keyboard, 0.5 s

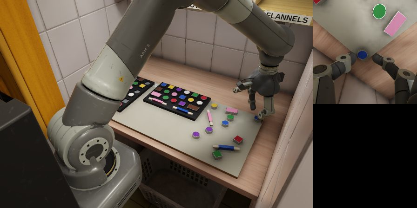R 355 585 673, 4 100 3, -18 -2 98, 33, tips 0 -29 176, 30 123 159, 0 27 178, -30 124 157. Camera 647, -3 63 78, 100 4 0

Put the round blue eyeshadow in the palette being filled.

> d10 f3 s4 q1 x1
